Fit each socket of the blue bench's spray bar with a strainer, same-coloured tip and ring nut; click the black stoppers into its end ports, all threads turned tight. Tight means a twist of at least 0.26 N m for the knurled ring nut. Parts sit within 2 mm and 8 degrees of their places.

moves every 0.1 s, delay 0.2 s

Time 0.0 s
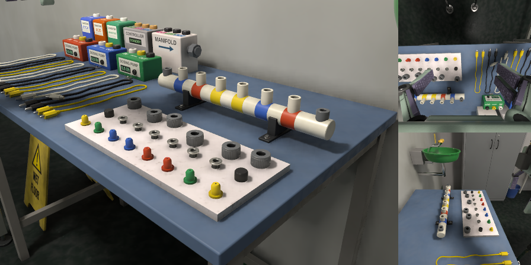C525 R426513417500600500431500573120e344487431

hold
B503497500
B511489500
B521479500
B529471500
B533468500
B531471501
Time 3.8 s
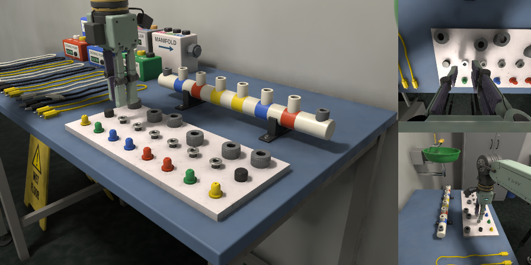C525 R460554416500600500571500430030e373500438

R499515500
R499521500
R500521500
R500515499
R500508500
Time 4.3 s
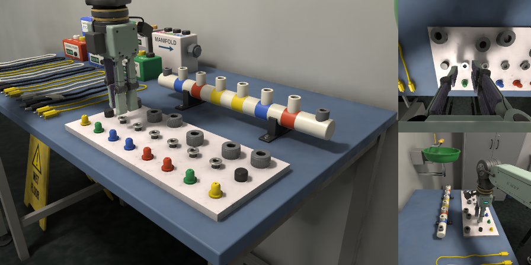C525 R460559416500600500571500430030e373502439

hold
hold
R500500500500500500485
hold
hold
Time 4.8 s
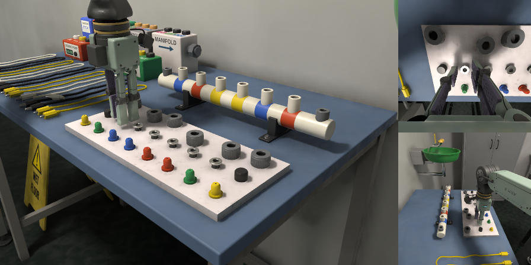C525 R460564415500600500571500429030e373504439

hold
hold
hold
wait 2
R500491500
R502482502
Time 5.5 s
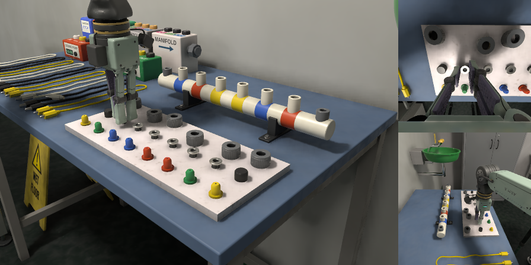C525 R460564415500600500571500429018e373504439

R510477513
R520478525
R528476536
R530475539
R532475542
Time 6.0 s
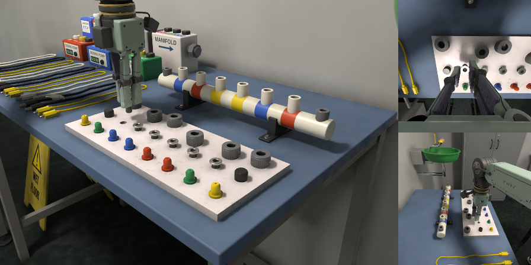C525 R464555421500600500571500429018e376501439

R533477543
R534480544501500499500
R531485541
R526492534
R519500524
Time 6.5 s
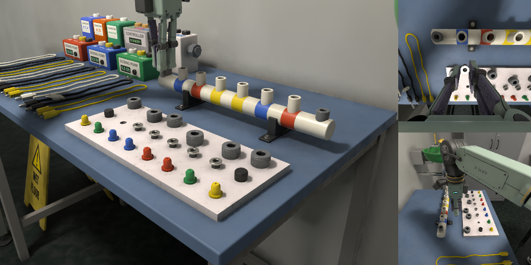C525 R482543443500600499571500430018e395498439

R510502512
hold
hold
hold
R500501500
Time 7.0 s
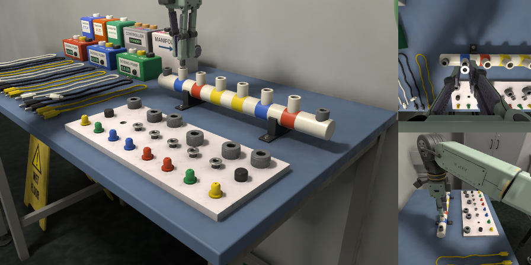C525 R489542452500600500571500430018e401498439

R500502500
R500503500
R501505500
R500506500
R500506500
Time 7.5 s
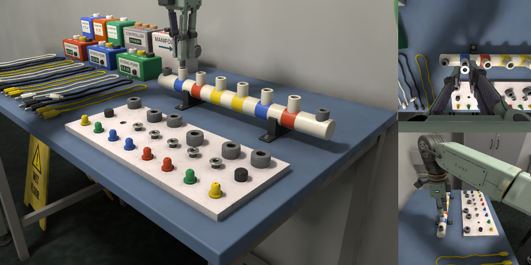C525 R489542452500600500571500429018e401499439

R500506500
R500506500
R500506500
R500506500
R500506500
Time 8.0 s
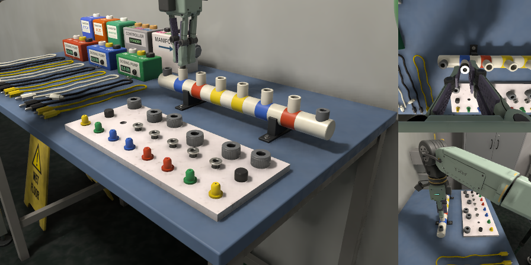C525 R489546452500600500571500429018e401500440

R500505500
hold
hold
hold
R500500500500500500512
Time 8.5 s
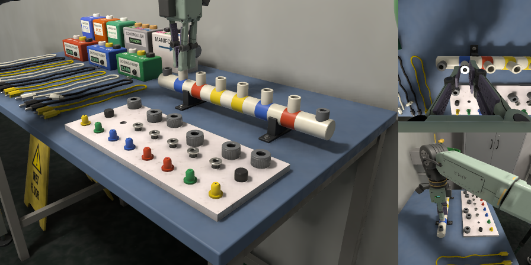C525 R489548452500600500571500429018e400501440

hold
hold
hold
hold
hold
hold
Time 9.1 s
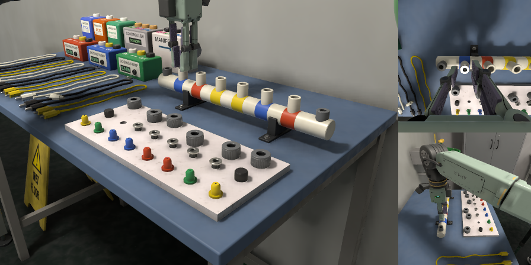C525 R489548452500600500571500429030e400501440

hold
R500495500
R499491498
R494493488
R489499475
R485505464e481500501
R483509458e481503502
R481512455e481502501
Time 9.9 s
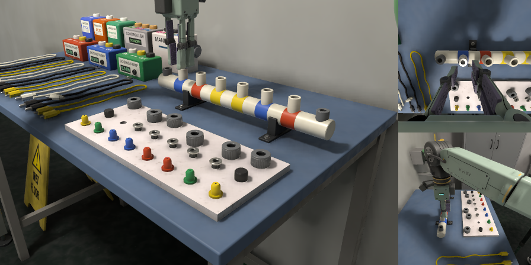C525 R486546447500600500571500430030e398499439

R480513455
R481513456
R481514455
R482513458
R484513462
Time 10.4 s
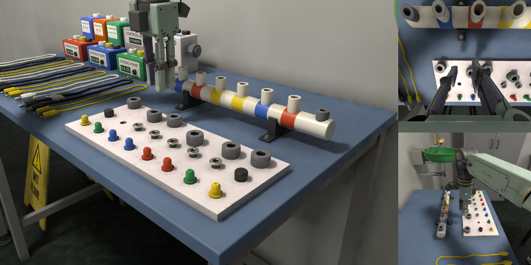C525 R476552422500600501571500429030e387499440

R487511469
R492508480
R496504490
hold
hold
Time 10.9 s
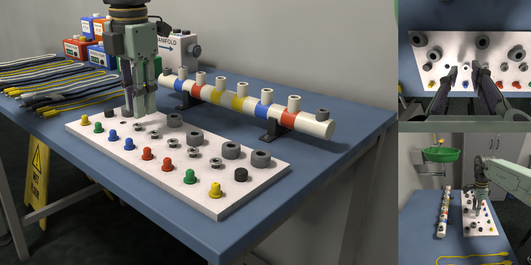C525 R469557408500600501571500430030e385499439

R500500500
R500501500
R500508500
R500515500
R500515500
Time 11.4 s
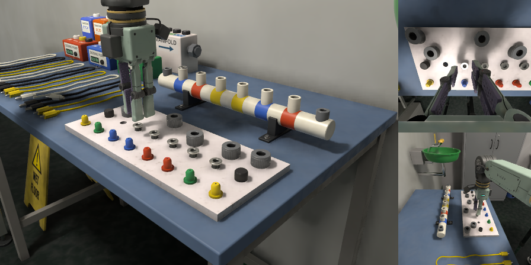C525 R469559407500600500571500430030e385499440

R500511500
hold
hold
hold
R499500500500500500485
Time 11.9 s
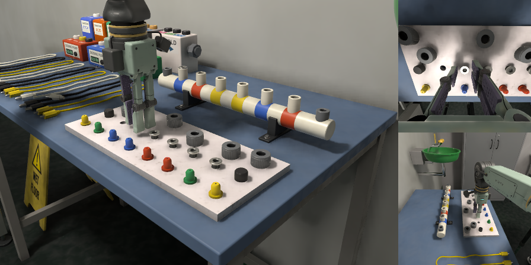C525 R469564407500600500571500429030e385501440

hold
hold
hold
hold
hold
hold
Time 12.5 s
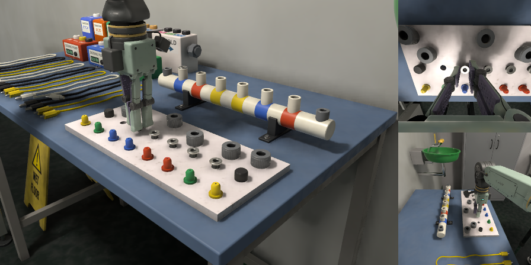C525 R469564407500600500571500429018e385501440

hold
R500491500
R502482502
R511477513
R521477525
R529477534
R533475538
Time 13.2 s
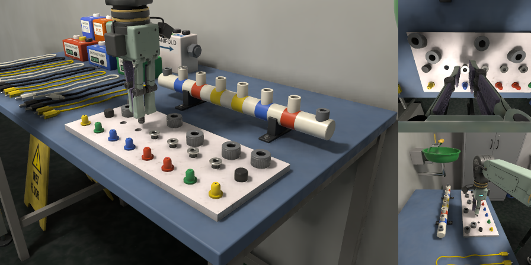C525 R471557410500600500571500430018e385499439

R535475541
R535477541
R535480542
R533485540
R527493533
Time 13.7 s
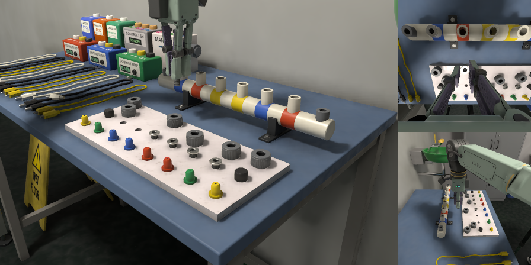C525 R488544429500600499571500430018e398497438

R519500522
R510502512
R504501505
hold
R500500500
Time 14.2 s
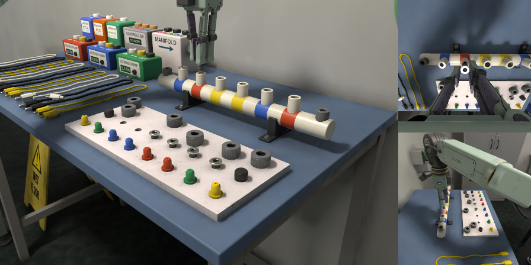C525 R499542442500600500571500429018e410497437

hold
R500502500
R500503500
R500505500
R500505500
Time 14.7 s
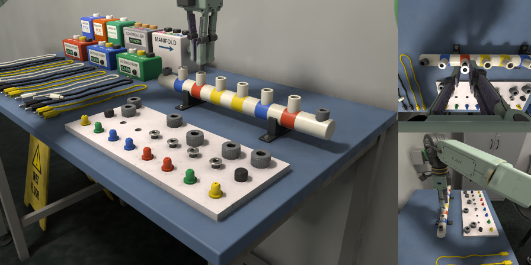C525 R499542442500600500571500430018e410497437

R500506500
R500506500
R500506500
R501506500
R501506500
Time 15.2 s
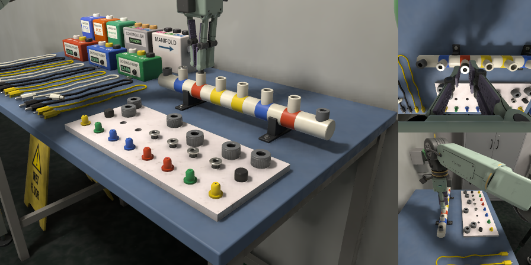C525 R499545442500600500571500429018e410498437

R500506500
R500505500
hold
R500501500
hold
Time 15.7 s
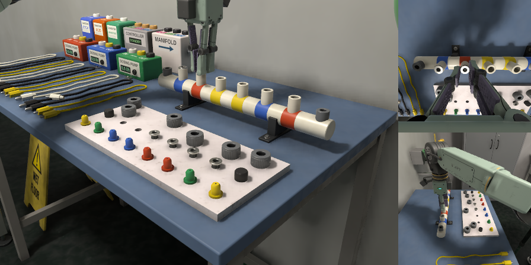C525 R499548442500600500571500430018e410500438

hold
R500500500500500500512
hold
hold
hold
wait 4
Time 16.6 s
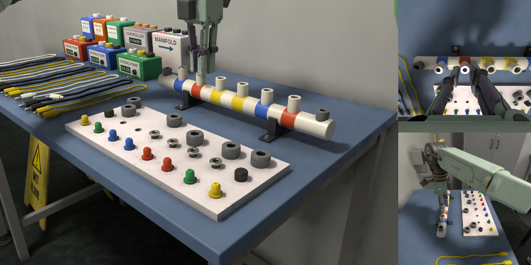C525 R499548442500600500571500430025e410500438

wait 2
R500495500
R499491497
R492494484e493498501
R485501469
R479507456
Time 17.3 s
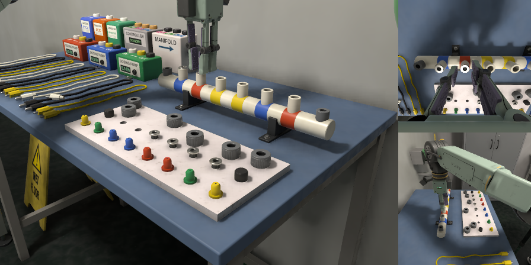C525 R499546441500600500571500429030e410499438

R477511450
R475515448
R475516448
R476516449
R477516451e493502501
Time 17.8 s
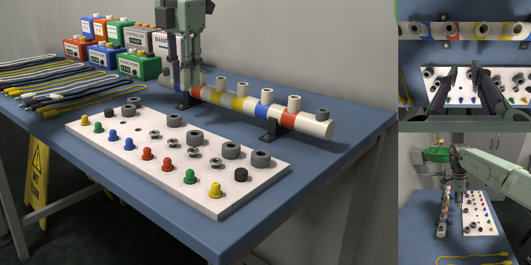C525 R489550420500600501571500430030e401498439

R481514461e499511504
R487510473e503518506
R494506486e503515505
R498502495
hold
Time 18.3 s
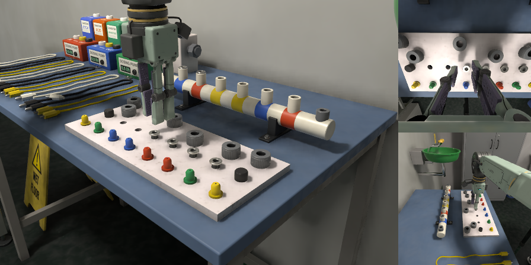C525 R478557399500600501571500429030e398501440

R500500500
R500502500
R500508499
R499515499
R499515499
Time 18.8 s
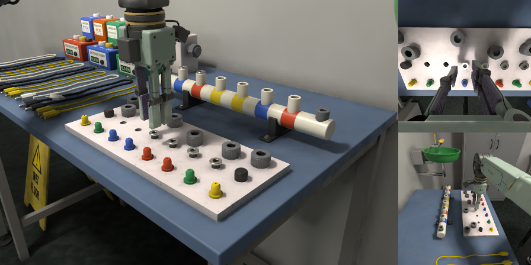C525 R478558398500600500571500430030e398503441

R500511500
hold
R500502500
hold
R500500500500500500485
